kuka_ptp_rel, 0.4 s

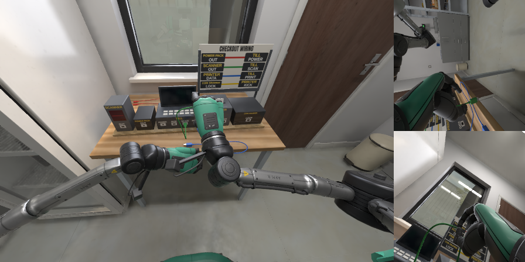R joints 54 43 -72 135 -48 -75 84, 501 -42 1075, 94 11 -34, 34 3 94, 0, tips 18 39 107, 20 51 109, 7 45 63, -10 43 56, -22 42 51. L joints 45 45 -58 125 -117 43 110, 432 -29 890, 68 -33 -65, 44 90 0, 17, tips 15 -25 124, 16 -70 126, 6 -44 74, -10 -40 66, -21 -40 59. Torso joints 234. Base. Head -6 34. Camera 147 -9 1292, 74 -8 -67, -10 -99 1

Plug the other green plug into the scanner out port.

R: PTP_REL {A1 1.29, A2 -7.14, A3 0.83, A4 -0.93, A5 4.84, A6 -11.33, A7 -8.27}
L: PTP_REL {A1 -1.08, A2 -1.51, A3 -0.37, A4 0.02, A5 -4.16, A6 0.31, A7 2.92}
L: GRIP(17.1)
